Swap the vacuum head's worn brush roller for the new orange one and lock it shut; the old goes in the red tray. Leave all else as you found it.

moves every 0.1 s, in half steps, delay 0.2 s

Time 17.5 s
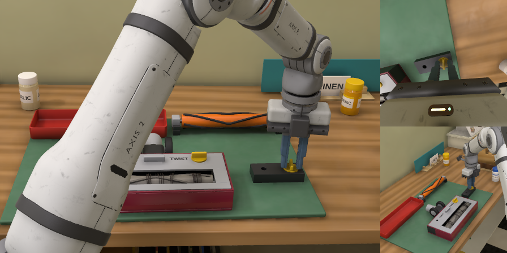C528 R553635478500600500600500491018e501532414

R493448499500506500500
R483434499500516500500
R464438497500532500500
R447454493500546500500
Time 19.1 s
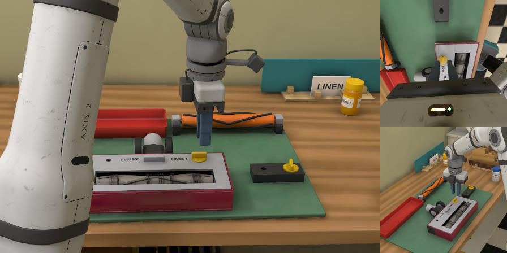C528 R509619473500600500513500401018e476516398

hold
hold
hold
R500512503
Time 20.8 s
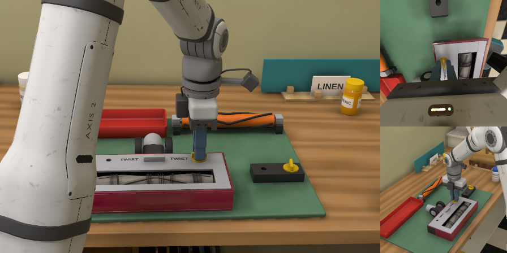C528 R508628474500600500509500400006e477517402

hold
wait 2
R500500500500466500500
R500500500500432500500
R500500500500408500500
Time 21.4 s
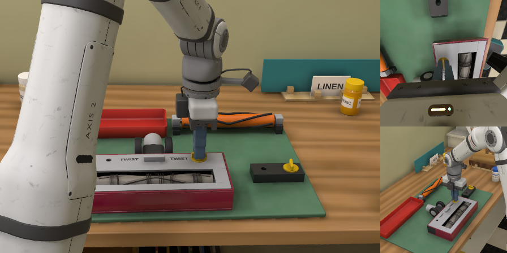C528 R508628474500600500510500400005e477517402

R500500500498398499500
R500500500498394499500
R500500500498392499500
R500500500500392500500
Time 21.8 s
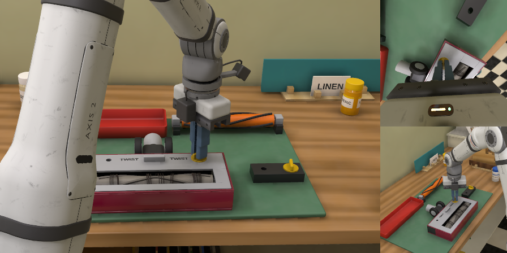C528 R508628474500600500575500433005e477517402

R500500500500392500500
R500500500498392499500
R500500500498392499500
R500500500498392499500
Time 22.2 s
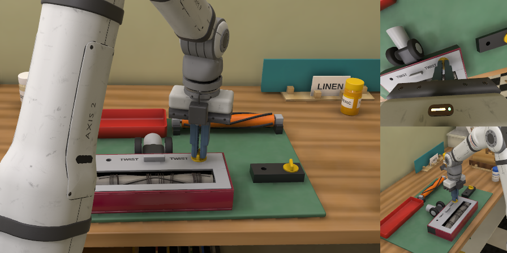C528 R508628474500600500600500492005e477517402

R500500500498394499500
R500500500498394499500
R500500500498392499500
R500500500498392499500
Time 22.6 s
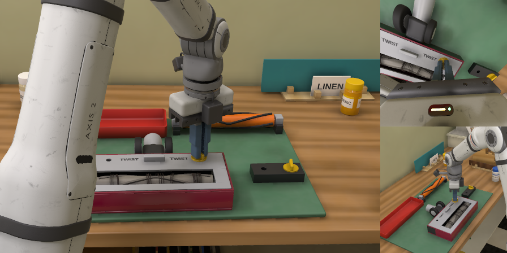C528 R508628474500600500573500569005e477517402

R500500500500394497500
R500500500500400497500
R500500500500414497529
R500500500498446499500
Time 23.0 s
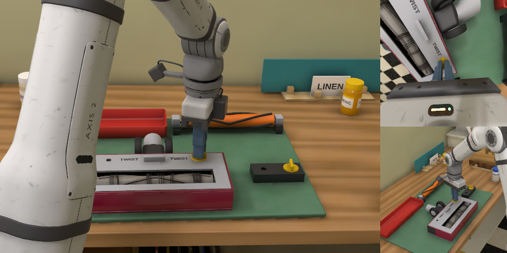C528 R508628474500600500508500600005e477517402

hold
hold
R500500500501500498500
hold
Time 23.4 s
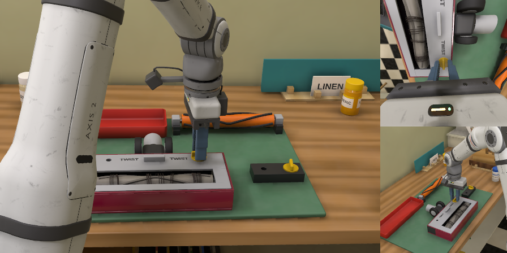C528 R508628474500600500484500599024e477517402

R498498499500506500500
R500498500500536500500
R500500500500572500500
R500500500502600501500
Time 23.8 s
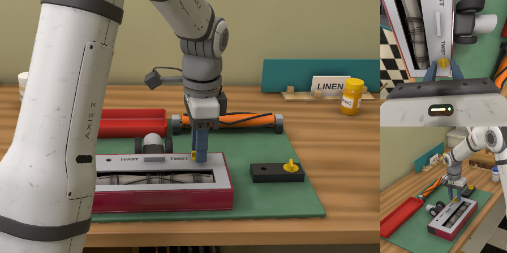C528 R508628474500600500487500599034e477517402

R500500500502612501500
R501498498502618501500
R500500500500620500500
R500500500500620500500
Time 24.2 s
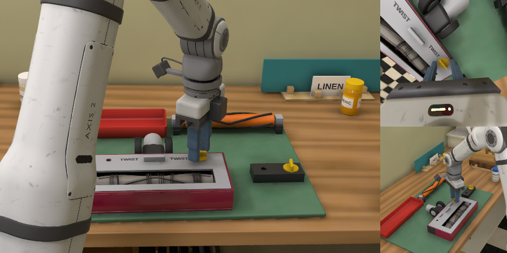C528 R508628474500600500553500585034e477517402

R500500500500620500500
R501500498502618501500
R500500500502618501500
R500500500502620501500
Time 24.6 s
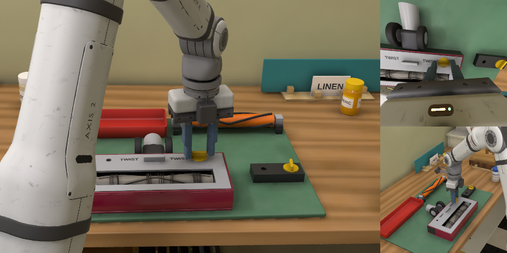C528 R508628474500600500600500507034e477517402

R500500500502620501500
R500500500502620501500
R500498500502618501486
R500498500500610500500
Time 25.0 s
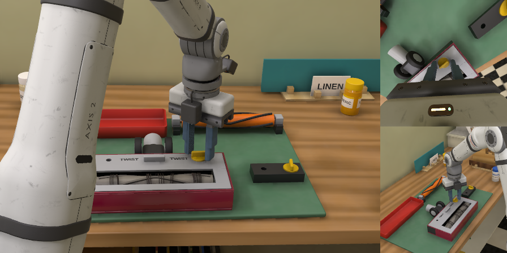C528 R508628474500600500580500439034e477517402

R498500499500594500500
R498500499500558500500
R500500500502524501500
hold
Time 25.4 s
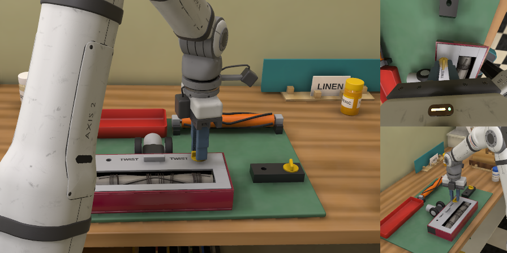C528 R508628474500600500518500402020e477517402

R500500500500500500480
hold
hold
hold
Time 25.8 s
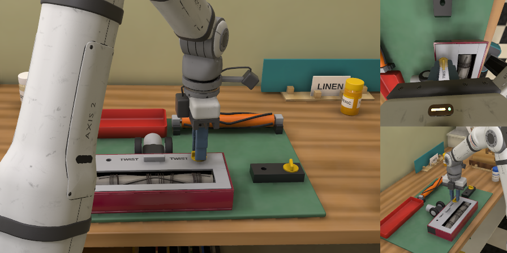C528 R508628474500600500516500401020e477517402

hold
hold
hold
hold
R500500500500494500500
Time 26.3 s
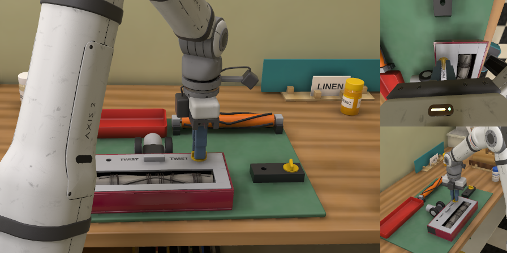C528 R508628474500600500516500401006e477517402

R500500500500464500500
R500498500500428500500
R500498500500400500500
R500498500498386499500
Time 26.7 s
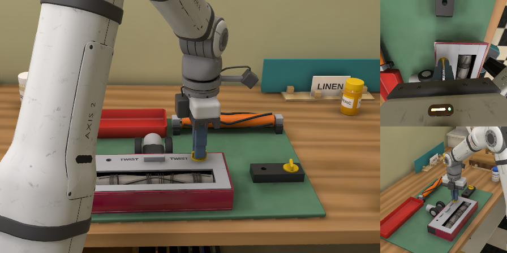C528 R508628474500600500531500405005e477517402

R500498500498380499500
R500498500498380499500
R500498500498380499500
R500498500498380499500
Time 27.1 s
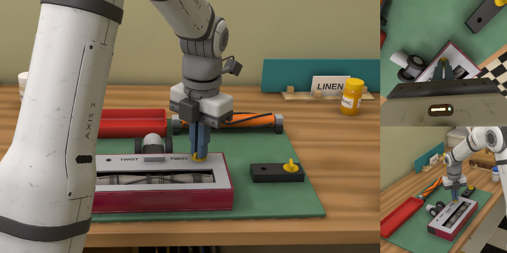C528 R508628474500600500589500455005e477517402

R500498500498380499500
R500498500498380499500
R500498500498380499500
R500498500498380499500
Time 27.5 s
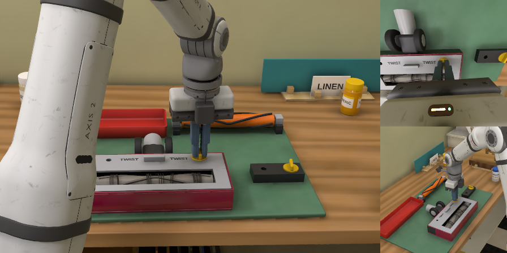C528 R508627474500600501594500535005e477517402

R500498500498380499500
R500498500498380499500
R498498499500384497500
R498498499500394497500
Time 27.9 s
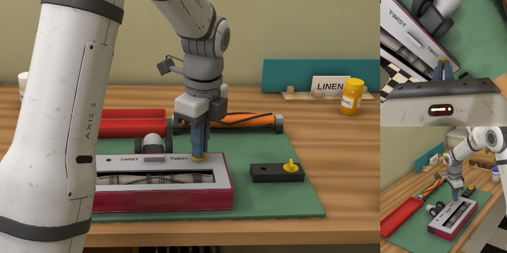C528 R508627474499600500537500593005e477517402

R498496499500432497500
R498494499498472499500
hold
R500498500
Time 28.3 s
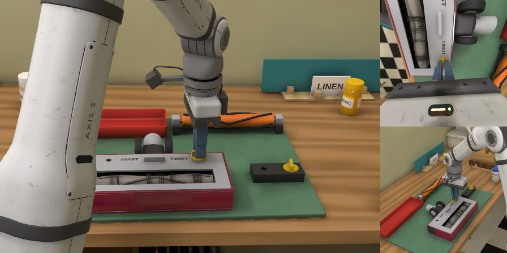C528 R508627474500600500479500598005e477517402

hold
hold
R500484500
R504470501
R522458502500502500500
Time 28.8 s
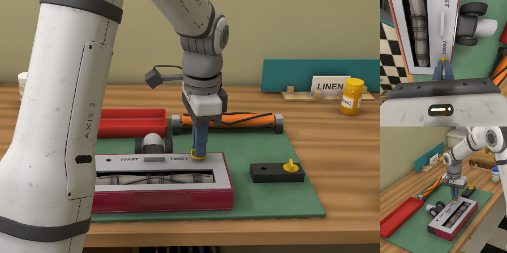C528 R508626474500600500477500597005e477517402

R546462503500506500500
R577478505500510500500
R601496508500514500500
R612506510500514500500
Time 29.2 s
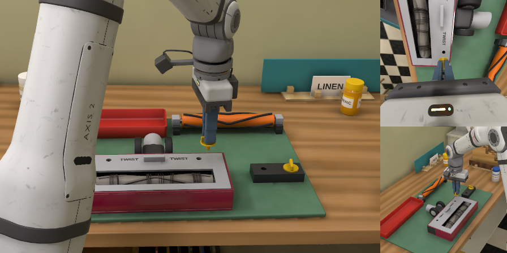C528 R514619474500600500480500598005e477516400

R606508508500514500500
R580506505501510498500
R550504504500508497500
R523500503
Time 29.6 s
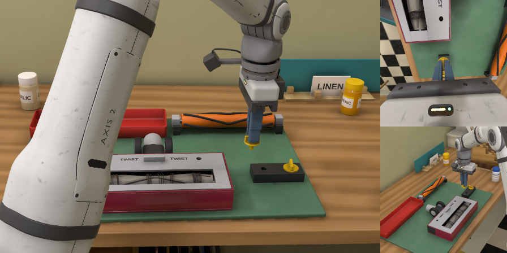C528 R535620476499600500489500599005e487521405

hold
hold
hold
R500510500
R500522500
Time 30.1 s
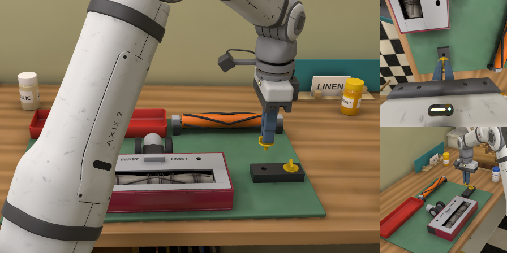C528 R540620477500600500492500600005e491523407

R500538500
R500544500
R500542500
R500536500
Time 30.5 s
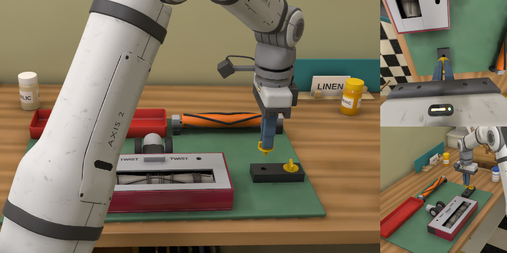C528 R540625477500600500492500600005e492525409

R500530500
R500524500
R500518500
R500512500502500501513
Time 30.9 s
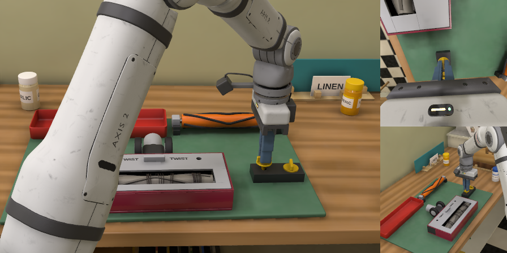C528 R540632477500600500492500600005e493526411

R500506500
hold
R500500500
hold
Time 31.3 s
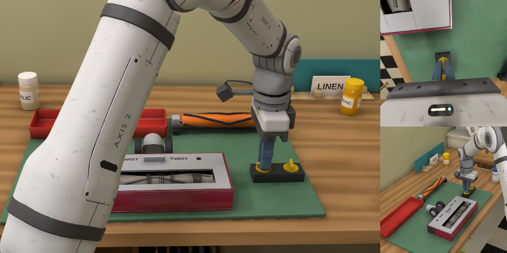C528 R540635477500600500492500600012e494527411

hold
R500484500
R498466499
R488440498
R471426495
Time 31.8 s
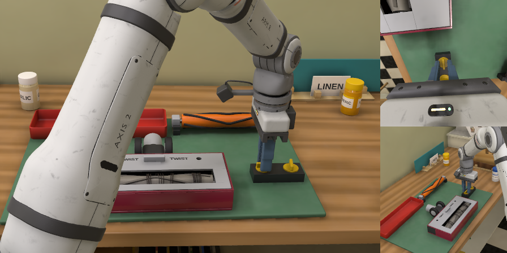C528 R540634477500600500492500600018e494527411

R439434493
R409456489
R388480487
R382492485
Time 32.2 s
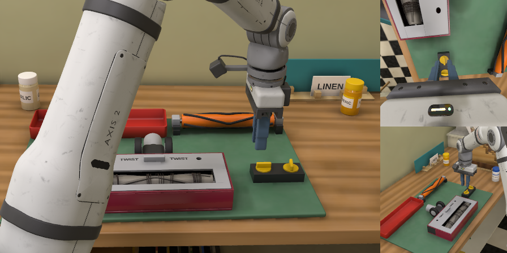C528 R534622476500600501492499600018e488521406

R380500484
R382500485
R385500488
R395500488
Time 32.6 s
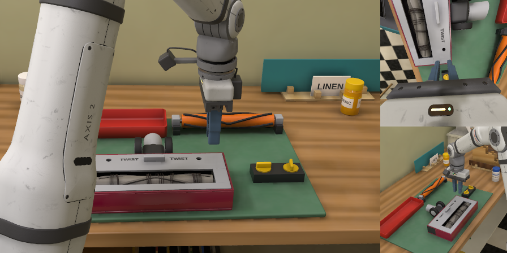C528 R511619473500600500492500600018e476516398

R418500491
R447500493
R474500497
hold
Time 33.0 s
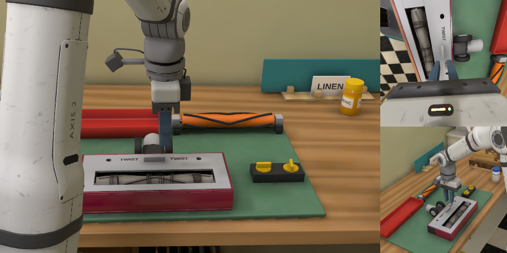C528 R490619471500600500492500600018e469513393

hold
hold
R502514501
R502528501
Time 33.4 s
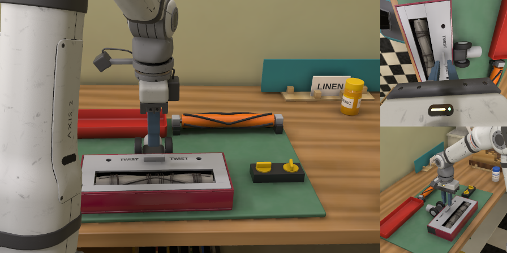C528 R487619470500600500492500600018e467512392

R503542500500498500500
R501544498
R500534500
R500522500
